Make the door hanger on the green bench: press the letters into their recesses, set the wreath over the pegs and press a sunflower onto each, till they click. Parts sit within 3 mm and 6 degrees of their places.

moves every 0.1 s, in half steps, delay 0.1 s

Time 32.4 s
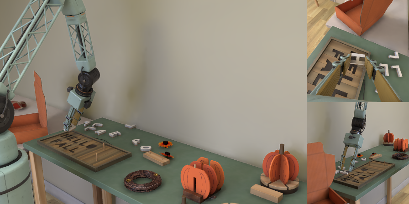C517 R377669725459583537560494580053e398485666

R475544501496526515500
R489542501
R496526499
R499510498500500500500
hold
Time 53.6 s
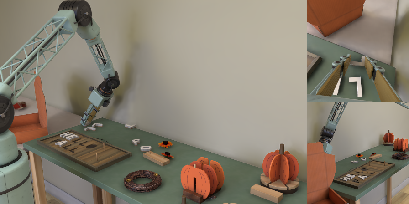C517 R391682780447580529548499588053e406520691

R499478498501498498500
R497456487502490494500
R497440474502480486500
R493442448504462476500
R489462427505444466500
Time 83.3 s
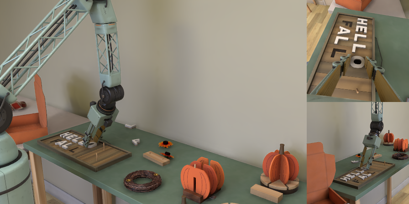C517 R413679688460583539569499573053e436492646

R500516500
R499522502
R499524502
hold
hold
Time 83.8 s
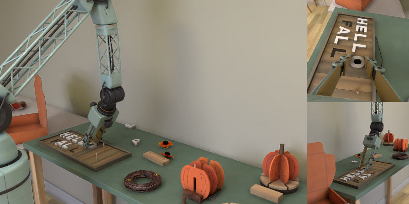C517 R413680688459583539569500572053e437493646

R498514501
R498506501499500498510
R498504501
R499502502
hold
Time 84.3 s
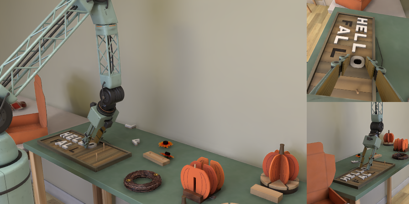C517 R413680688460583539569500572063e436493646

R500498500500500500500
R500490500
R504478501
R519462505500504500500
R539456509500510500500
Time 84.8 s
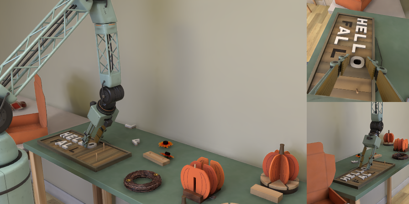C517 R414677689460583539569499572063e434489643

R572468516500518500500
R603486524500526500491
R627498528499530502500
R635500528502532501500
R639502529502532499500
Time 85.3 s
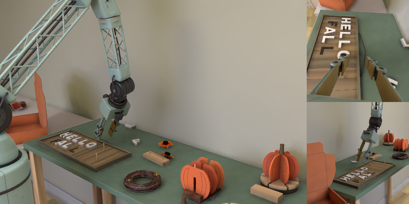C517 R437671694467583545582501557054e441488635

R637504531502530499500
R621512529502526499500
R598520522505524497500
R562520515
R533514507504510495500
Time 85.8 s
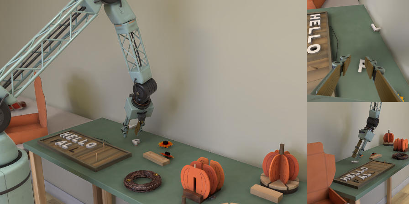C517 R467674700477582552592502538054e451496632

R511508505
hold
R500500500
hold
R500502500
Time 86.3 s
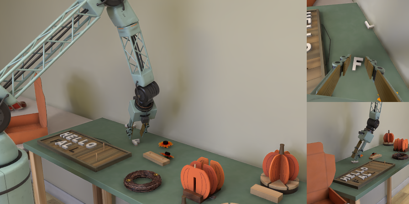C517 R470676701480582554593500536054e452497632

R500510500
R500518500
R500524500
R500526500
R500520500
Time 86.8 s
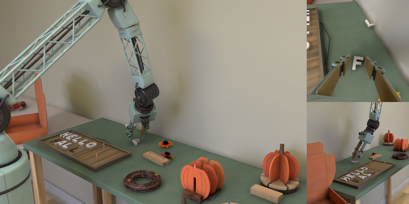C517 R470680701480582554593500536054e454500633

R502512501500500500467
R502506501
hold
hold
hold
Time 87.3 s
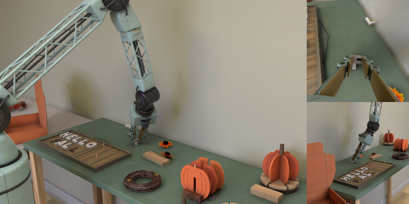C517 R470682701480582554593500536033e455502634

hold
hold
hold
hold
R498492499
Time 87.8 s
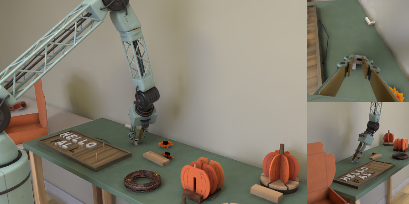C517 R470682701480582554593500536032e455502634

R498480499498498499500
R492456500497492495500
R483438502496480493500
R464442503493462486500
R451460503491442481500
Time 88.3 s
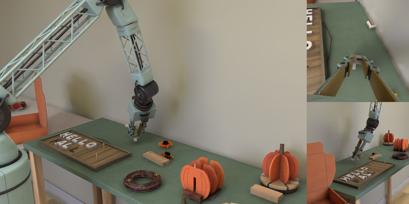C517 R469674701479583552591497541032e449495632

R441482505488428476500
R435494503487420472500
R432502504488416470500
R432502504485416471500
R435502503485416473500
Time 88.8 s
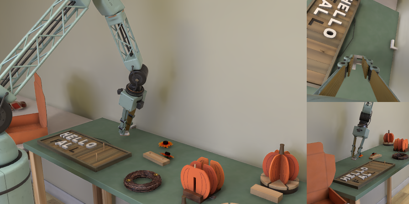C517 R452669702474593526541486590032e430486643

R434504505485414473500
R434502505486414474500
R434500505486414475500
R437500504485414477500
R439500504485414479500
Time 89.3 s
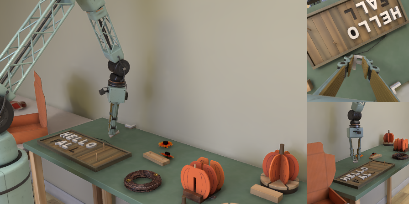C517 R435669703488599499464496593032e409482656

R436502506485414479500
R437502504484414481500
R436500506484414481500
R439498504482414483500
R437500504482414483500
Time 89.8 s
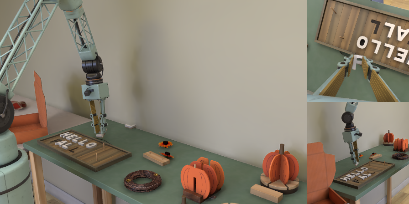C517 R419669704512598486410516540032e386481666

R439500504481414485500
R439500504479414484500
R439500504479416486500
R438500506479416486500
R438500506477416485500
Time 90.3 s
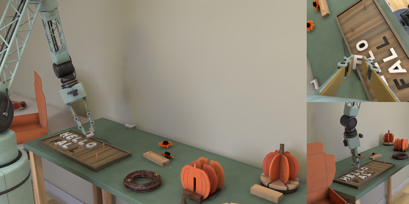C517 R403669705537592488412530462032e363481673

R436500506477416485500
R438500506477416485500
R436500506479416486500
R434500507479416486500
R434500507479416486500
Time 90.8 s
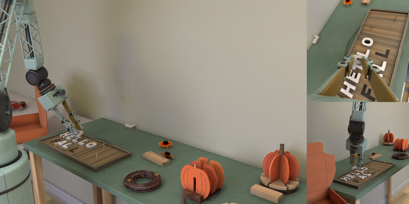C517 R387669707552585505470525408032e341482675

R432500506479416486500
R430502506480416488500
R430502506482416489500
R434502507486422492500
R438508506489430495500
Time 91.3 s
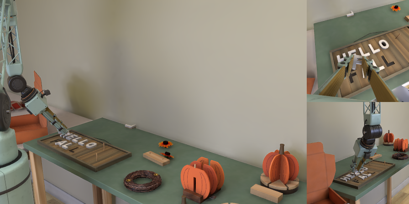C517 R368669709550581531545506411032e327483674

R455524504490450497500
R472540503494468498500
R489542503498484501500
R496530501
R500514500
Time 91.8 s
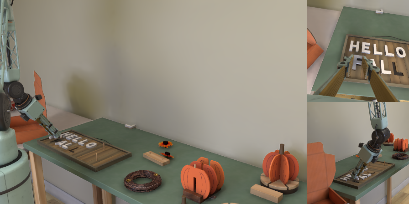C517 R360676710540582541572499431032e325489679

R502504501500500500500
hold
hold
R501502498
R501506498
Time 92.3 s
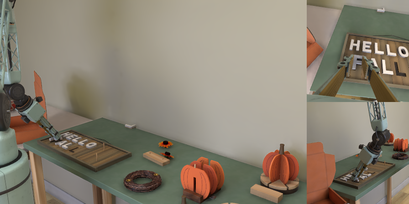C517 R360677710540582542572500431032e325490681

R501506498
R500506500
R500506500
R500508500
R500510500
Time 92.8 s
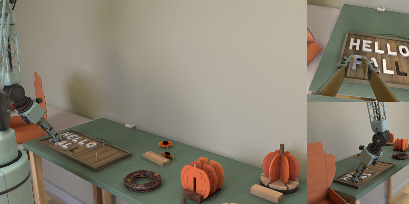C517 R360679709540582542572500431032e325492683

R500510500
R500516500
R500524500
R500526500
hold
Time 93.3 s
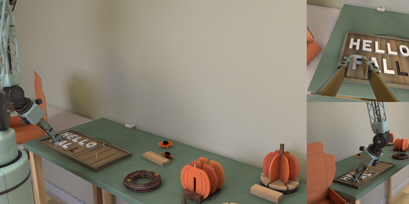C517 R360680709541581542572500431032e324494684

hold
R502514501
R502506501497500503510
R500504500498500501507
hold
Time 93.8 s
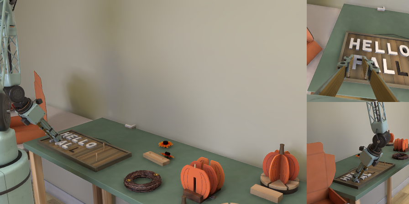C517 R360680709540582542572500431035e324493684

R500502500
R502498501
R500490500
R502480501
R514464508
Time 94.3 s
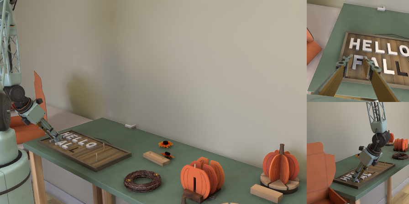C517 R360678709540582541572500431039e325491682

R532456519499502502500
R560466533499506504500
R583482547501506502530
R604496561501506502500
R613498564501504502500
